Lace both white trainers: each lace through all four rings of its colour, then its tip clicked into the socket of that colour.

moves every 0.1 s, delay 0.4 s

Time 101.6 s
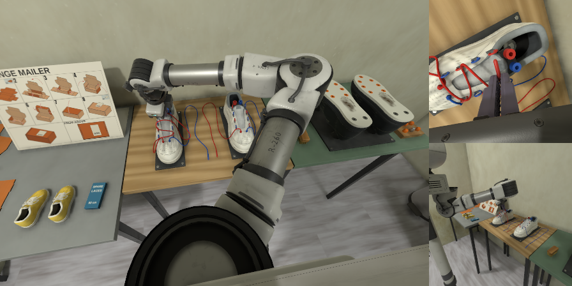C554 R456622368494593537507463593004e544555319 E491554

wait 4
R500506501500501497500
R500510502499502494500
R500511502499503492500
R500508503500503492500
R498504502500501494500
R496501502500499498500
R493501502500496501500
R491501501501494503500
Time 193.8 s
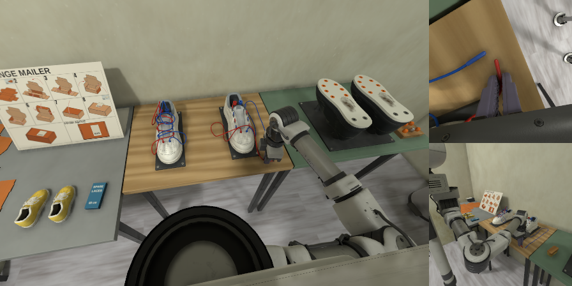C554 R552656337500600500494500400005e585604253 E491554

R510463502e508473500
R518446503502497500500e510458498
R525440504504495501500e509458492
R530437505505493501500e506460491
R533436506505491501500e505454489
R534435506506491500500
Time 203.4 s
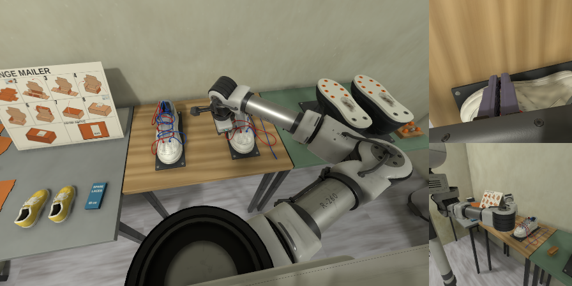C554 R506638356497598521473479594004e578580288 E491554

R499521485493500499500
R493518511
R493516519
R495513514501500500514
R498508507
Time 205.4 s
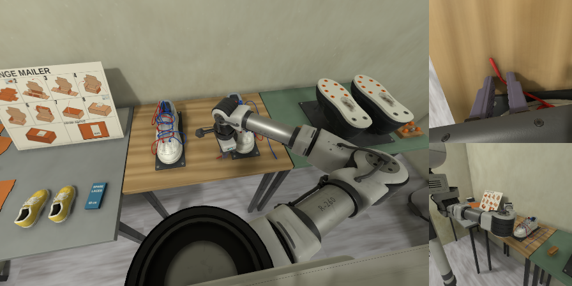C554 R510653342500600501470499595018e579584285 E491554

R499512500499476500482
R499509500500482500500
hold
R499504499499499500500
hold
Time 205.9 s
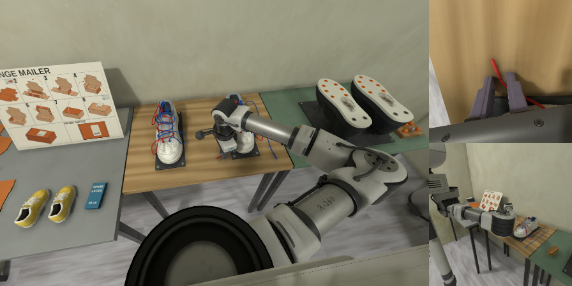C554 R510655342500600500458500591018e579584285 E491554

hold
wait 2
R495487499
R490468498500501500500
R484450497500503503500e501481502
R479442495500506507500e501484500
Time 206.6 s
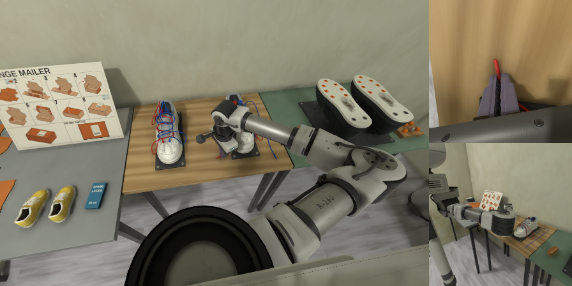C554 R510656343500600500448500586004e579584286 E491554

R475438494501508510500
R473436495501510512500
R472437494501510513500
R472436494502509514500
R472436494503509515500
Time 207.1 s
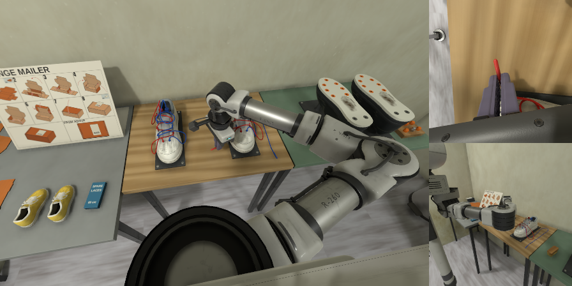C554 R504637341495600500452497588004e579576287 E491554

R472435494503509515500
R472435494503509516500
R472435494503508516500
R472436494504507516500
R473439495504507515500
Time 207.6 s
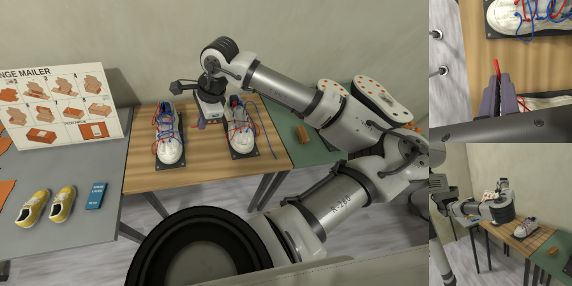C554 R490604338473596507470485594004e579568286 E491554

R479452496503506512500
R486467497502503509500
R491480499502502506500
R495488500501503504500
R501502504501510503500
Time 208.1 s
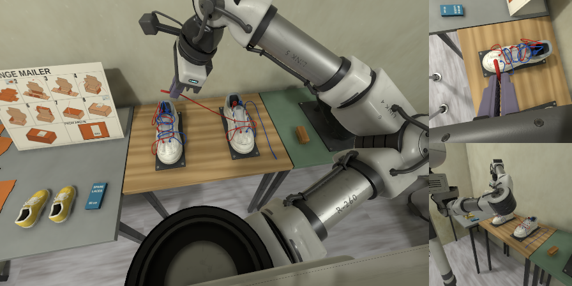C554 R476570335451585518489473596004e577560288 E491554

R508518509500520503500
R516535516498533503500
R523547521496545503500
R526554524494551504500
R527556524492553506500
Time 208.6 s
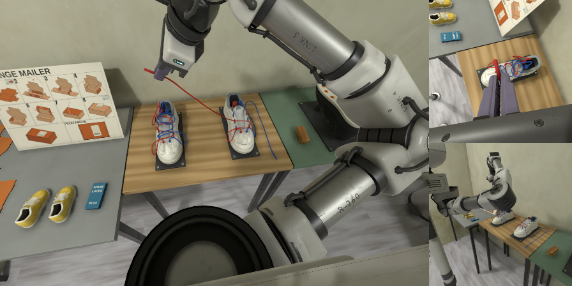C554 R472561335444579526501470595004e576557287 E491554

R528557525489553509500e492491511
R529557525487553511500e492509526
R528558525486552514500
R528557524486550516500
R529555524486549519500
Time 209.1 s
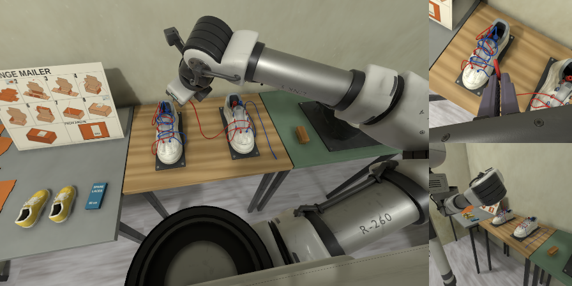C554 R483585345471580553571481568004e579546273 E491554

R531551524486548521500
R537538523490547521500
R542522522494545520500
R543510520497538516500
R541504517498530512500
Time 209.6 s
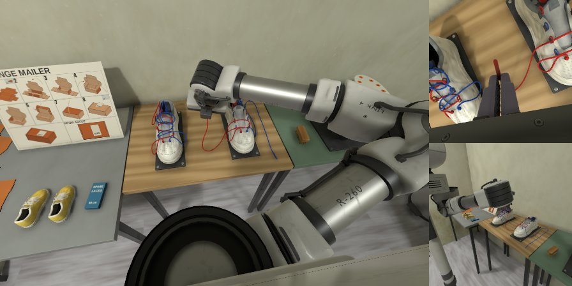C554 R497615358495590544597514483004e577555285 E491554

R535501515499522508500
R528500512500516505500
R516500506500508502500
R506500502
hold
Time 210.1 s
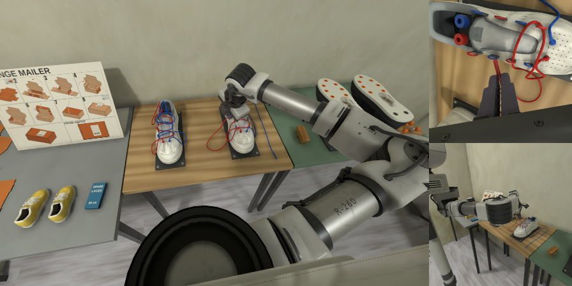C554 R518626369494593537551535421004e581568281 E491554

hold
R499503501499498503500
R498507502498497507500
R498509503497497508500
R499508503497497508500
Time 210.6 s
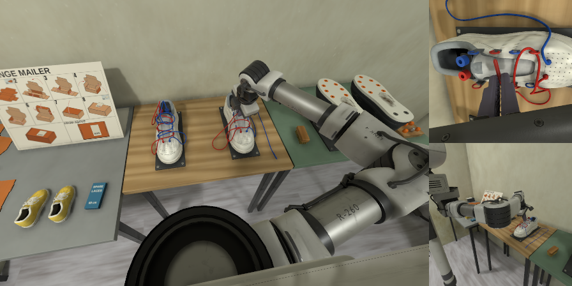C554 R526626373495593537537536414004e582570278 E491554

R501505503498499505500
R503502503499501502500
R505500503500503499500
R509500504501506497500
R511500505502507495500
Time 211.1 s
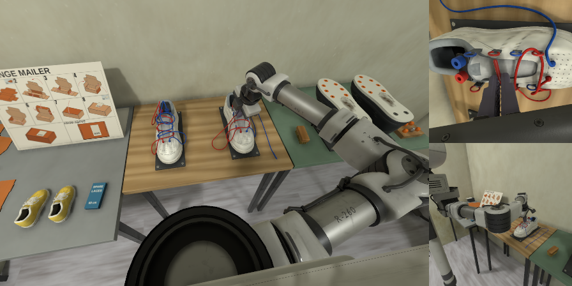C554 R525630374483593533537537415004e583575278 E491554

R510500505503507494500
R506500503502505495500
R503501502501503496510
R502500501501501498506
hold
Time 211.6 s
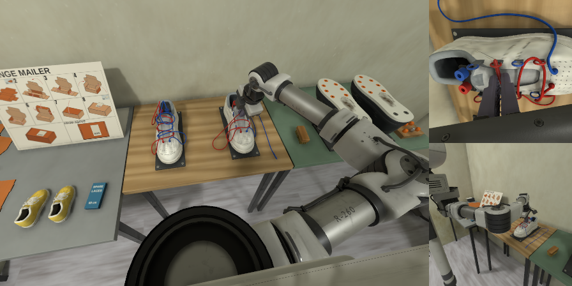C554 R529630376488593535532537413004e583574279 E491554

hold
hold
hold
hold
R500495497
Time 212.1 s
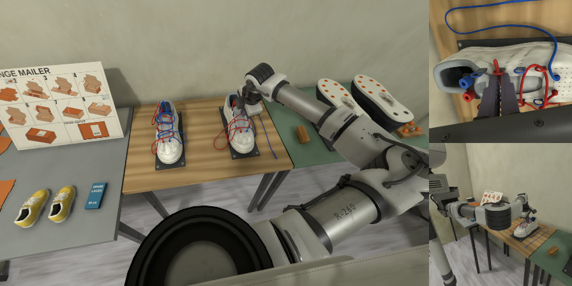C554 R531630377495593538529537412004e582572279 E491554

R500490495
R503490497500500500503
R505495500
R504498501
hold
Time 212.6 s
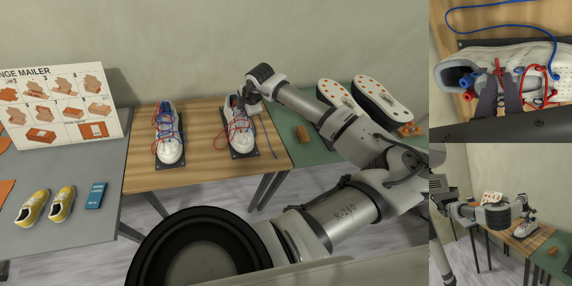C554 R531630376495593538529537412010e583572279 E491554

hold
hold
hold
hold
R510501502497501510500
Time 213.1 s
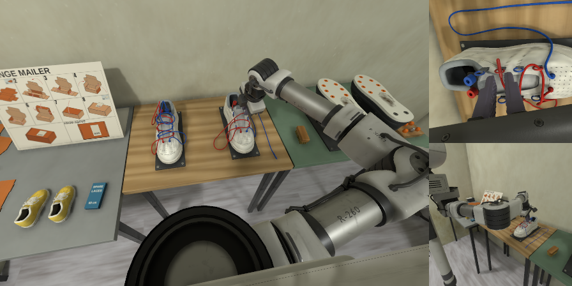C554 R532627376495593537529537412013e583571277 E491554

R519502505494501519500
R517508507495499520500
R507513507496496515500
R499513506498497508500
R497510504
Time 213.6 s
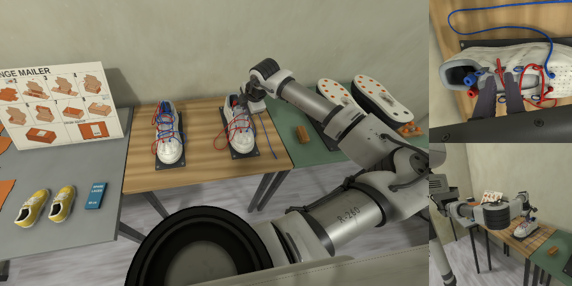C554 R534627376490593536527537411013e584572277 E491554

R498506501
R499502500500500499487
hold
R500499500500500500500
hold
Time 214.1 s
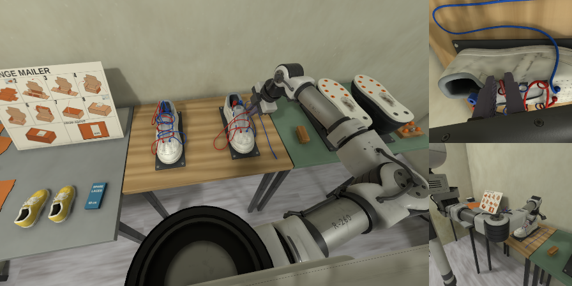C554 R537632379468590530521537410013e583583276 E491554

R500500500
hold
hold
hold
R511497501501506491500
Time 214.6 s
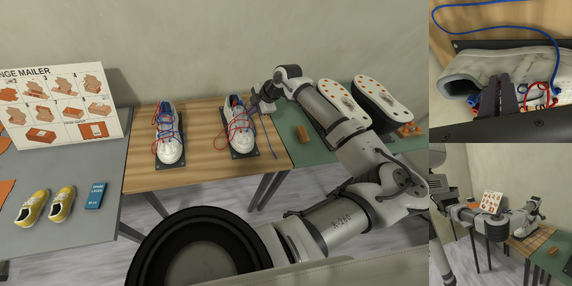C554 R537632379469590530521537410004e583583276 E491554

R523496500500512483500
R534499490495515484500
R538506478490516490500
R533512464488513495500
R522516454488508497500
R513518448490504498500
R508518446491501499500
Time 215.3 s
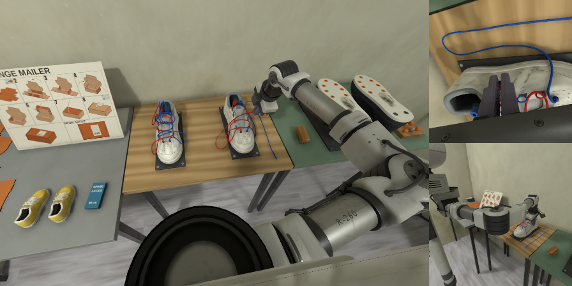C554 R545632378489595530515532406004e584575276 E491554

R506518445492500499500
R505518445493500499500
R506518445493500499500
R506519450492500499500
R504519478
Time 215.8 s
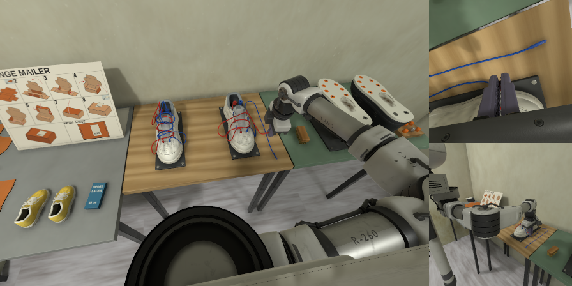C554 R556640354498599513503513401004e588571262 E491554

R502519507497500500500
R501518518
R500515515500500500514
R500508508
hold
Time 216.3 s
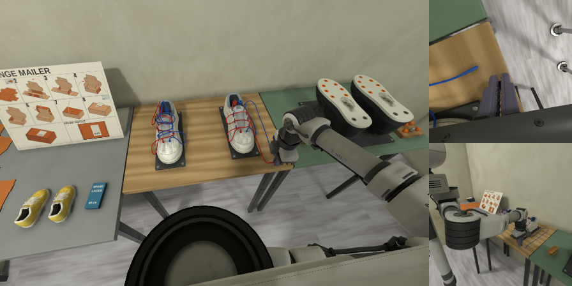C553 R559650330500600501503501400004e589572247 E491554

hold
hold
hold
hold
R496495500
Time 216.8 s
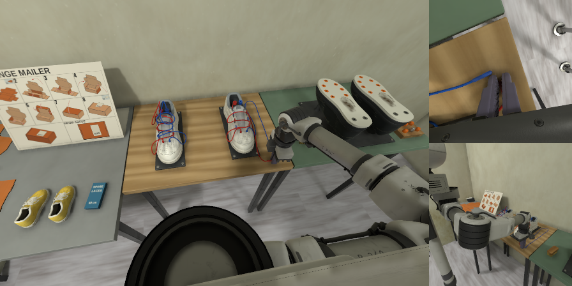C554 R559656336500600500503500400014e589575254 E491554

R491491500e501499503
R484493502
R480498504
R485500503
hold
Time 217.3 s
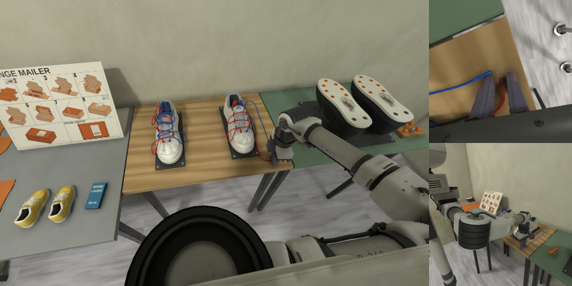C554 R558655336500600500503500400018e589575253 E491554

hold
hold
R501507499500504500500
R502513498500508500482
R501511498500506500500
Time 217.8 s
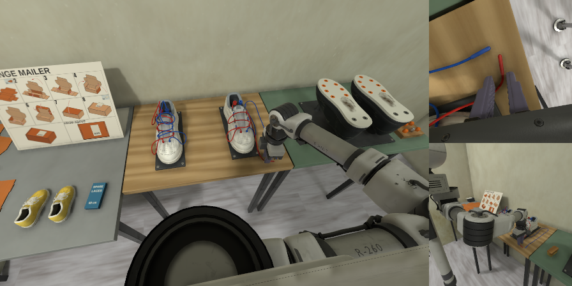C554 R552653337500600500503500400018e589575257 E491554

hold
hold
hold
hold
R500504499
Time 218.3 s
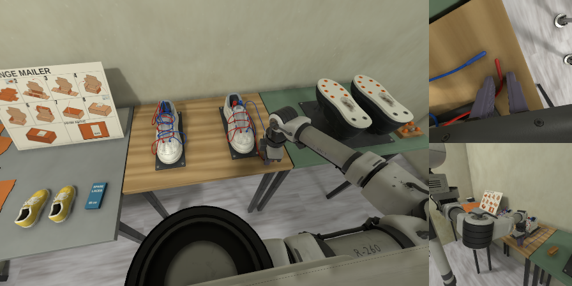C553 R552656337500600500495500400018e589577257 E491554

hold
hold
R504486500
R509467502500500499500
R514450509502497496500
R517442515504493493500
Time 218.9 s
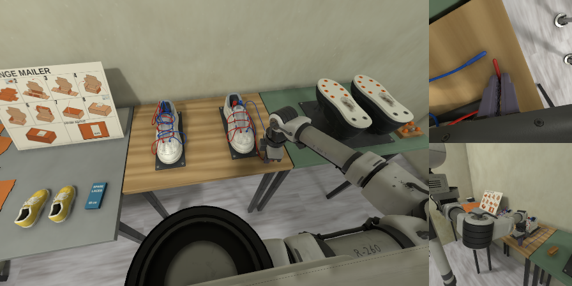C554 R552656337500600500495500400004e589577257 E491554

R519438520506491490500
R521437523508490487500e494467501
R522437525509490486500
R522437525510490486500
R522437525510490486500
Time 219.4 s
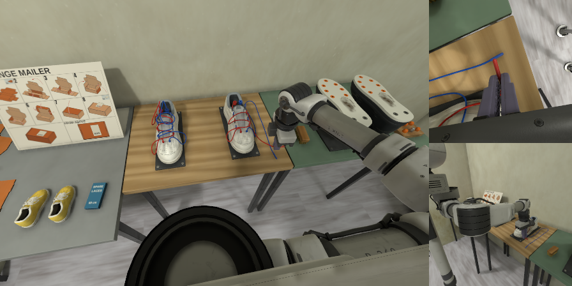C554 R559634341507600505502505400004e588565255 E491554

R522437524511491486500e493478496
R521438524512492486500e498493498
R521440523512492486500e499496499
R518450520510494488500
R514463515508496491500
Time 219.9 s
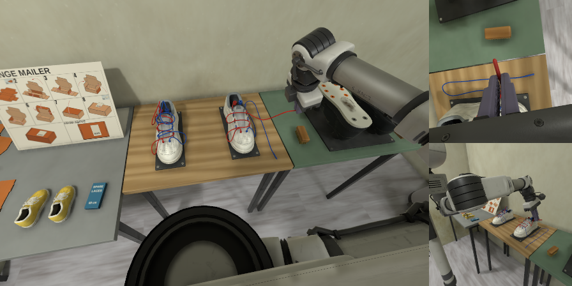C554 R571600354529592525523518404004e584548255 E491554

R509476510506497494500e499499499
R505487506504496497500e503510500
R499503505501488498500e509524497
R492518506499476497500
R485533508496463496500
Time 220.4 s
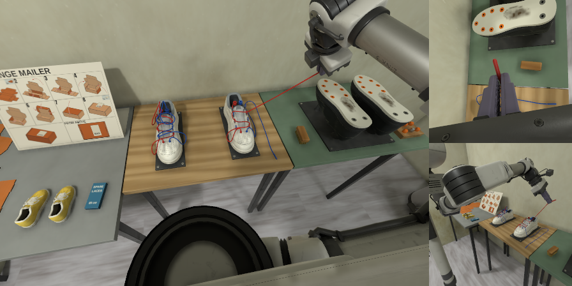C554 R580575364543579544538529412004e583543254 E491554

R480541510494454495500
R478544511493450493500
R478544511492450490500
R477544510491451487500
R478544510490452484500
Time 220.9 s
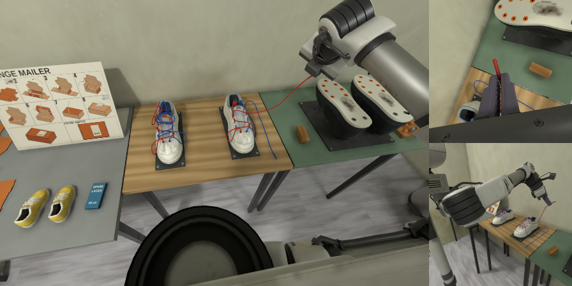C554 R576582368525577558573524436004e587555251 E491554

R478543511490453481500
R478542511491453479500
R475540510493454477500
R471535509495455476500
R464524507498457477500
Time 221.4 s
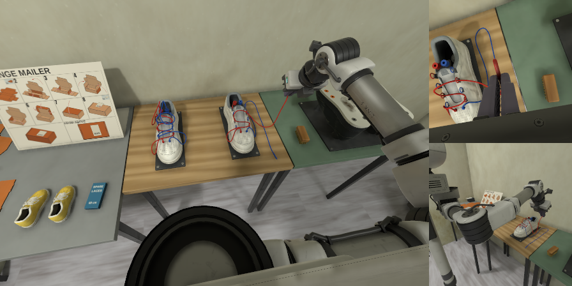C554 R564605374492585552599499517004e589571255 E491554

R458514506501460481500
R457506505502467485500
R459501504502474489500
R464498503501481493500
R472497502501487496500
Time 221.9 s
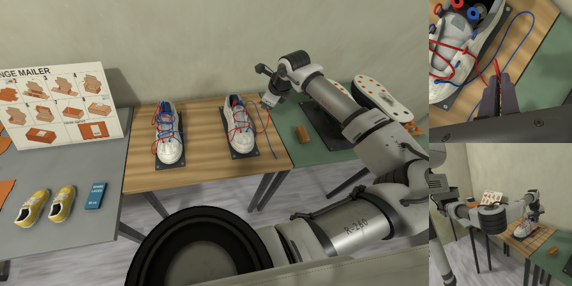C554 R548623378493593537548471583004e585572272 E491554

R484498501500493498500e497501507
hold
hold
hold
R501504502500501497500
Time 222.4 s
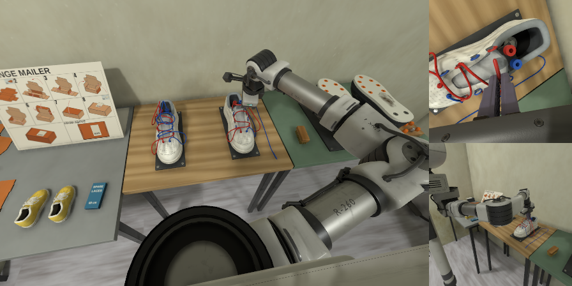C554 R529623380494593537508463593004e581569281 E491554

R501509503500503494500
R500510503500504492500
R500508503500503492500
R498504503500501494500
R497501502500499497500
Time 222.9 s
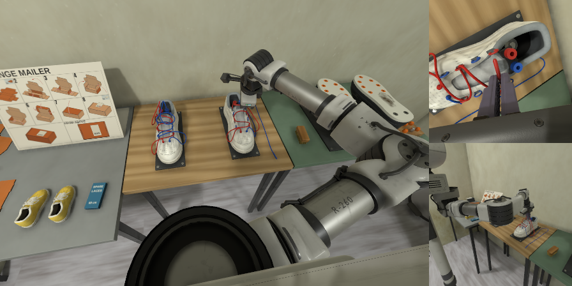C554 R529624381496593537507464593004e580570283 E491554

R493501501500496501500
R490501501500494503500
R488501502500493505500
R488500502500493506500
R492501501500495506500
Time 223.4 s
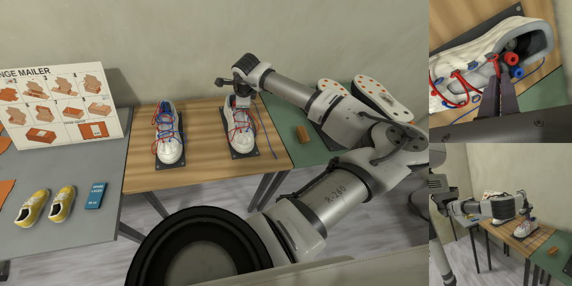C554 R528627382506593537505463593004e578567288 E491554

R496501500500497504510
R499500500500499502506
hold
R500500500
hold
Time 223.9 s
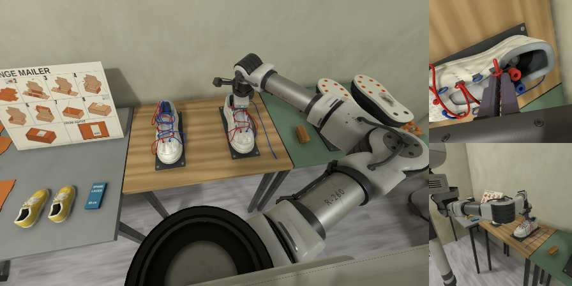C554 R523627383494593537498463593004e578570287 E491554

hold
R500499501
R501494499
R501489496
R498490496
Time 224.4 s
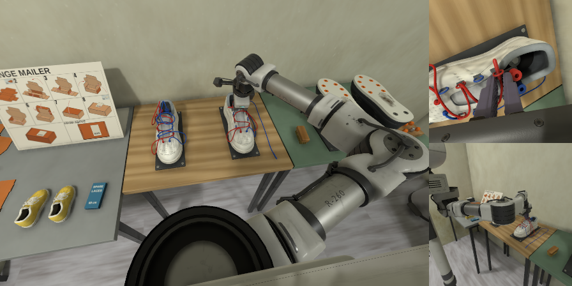C554 R523627382493593537498463593010e578571287 E491554

R495495498500500500503
R496499499
hold
hold
R500500500
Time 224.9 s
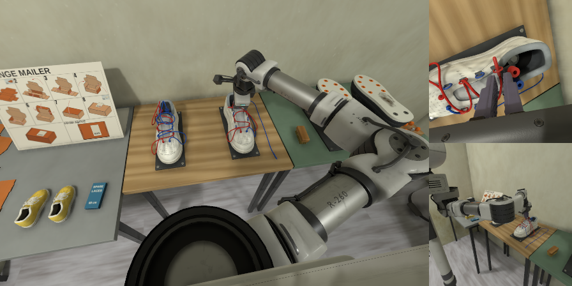C554 R522624381493593537498463593010e579569286 E491554

hold
hold
hold
hold
hold
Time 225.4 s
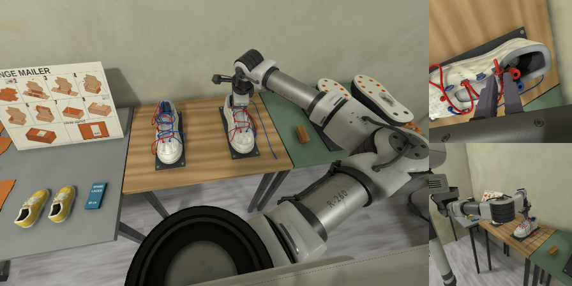C554 R522624381493593537498463593010e579569286 E491554

hold
hold
hold
hold
hold
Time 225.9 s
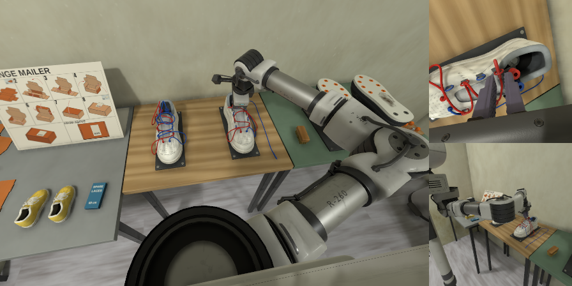C554 R522624381493593537498463593013e579569286 E491554

hold
R489500498501498489500
R480501497502497479500
R481506501503500479500
R491512505502503485500
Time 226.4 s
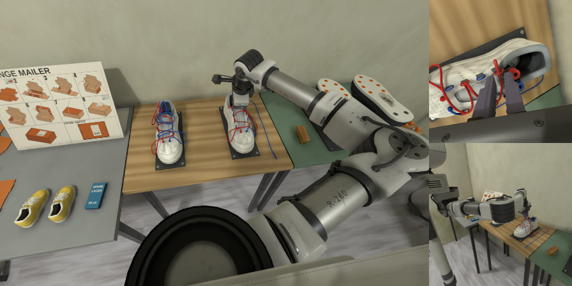C554 R522624381493593537498463593013e579569286 E491554

R499512505501503492500
R502509504
R502505502
R501502501500500500487
hold
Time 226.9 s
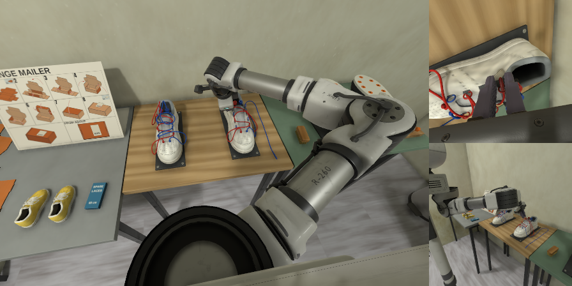C554 R515627381519590539488463592013e570561297 E491554

hold
hold
hold
hold
hold
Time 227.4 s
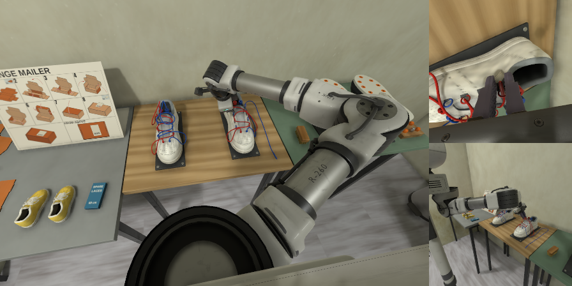C554 R516629382520590539488463592013e569562299 E491554

hold
R490497497497495509500
R478491494495490516500
R469477492493487515500
R462464491493485508500
R457453492493484501500
R456447492494485497500
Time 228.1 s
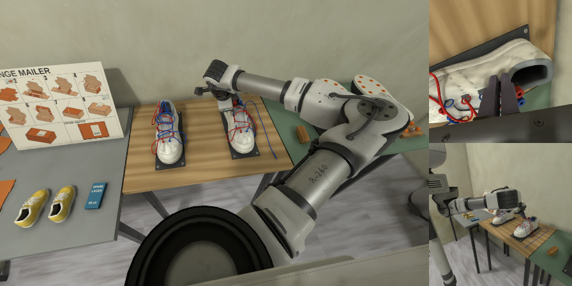C554 R515629382515591538487464592004e570562298 E491554

R456444492494485495500
R456445492494485495500e466473523
R459449493495486496500
R465456494495488497500
R476469496497492498500
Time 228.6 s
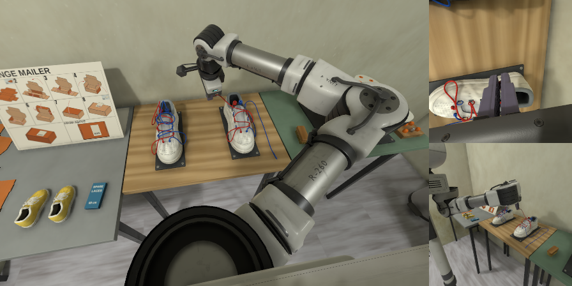C554 R495609378495596527467473590004e565556302 E491554

R486483497498494499500
R496501497499492499500
R505518496499488498500
R514539494498481496500
R519554492497475495500
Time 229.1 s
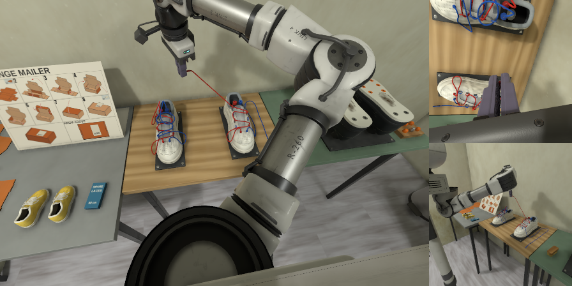C554 R476585374497598517446484582004e549543312 E491554

R521562490496471495500
R521564489495469495500
R521564488495469496500
R522564488495469496500
R522564489496468497500
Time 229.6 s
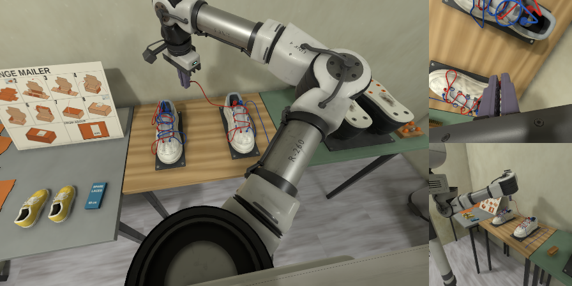C554 R479598371498599514423490564004e553551312 E491554

R522563488496469498500
R520557484496473498500
R518547479496478498500
R514532474498487499500
R510519471499495500500
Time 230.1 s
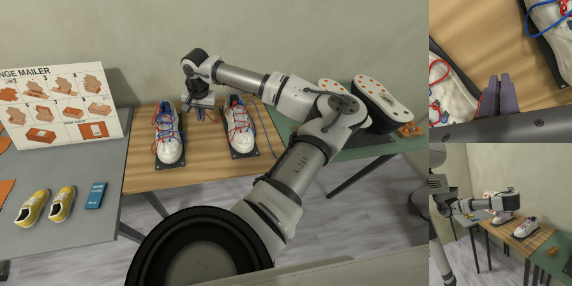C554 R490632365499600505401499511004e563569308 E491554

R507512473
R506510477499499500514e510508486
R503507486e507506491
R501502495500500500500
R500502499
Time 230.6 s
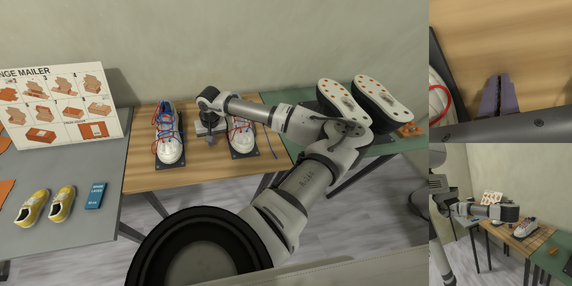C554 R499653353500600500402500479004e570579300 E491554

hold
hold
R498501500498500500500
R497496501492501498500
R497490503485501496500
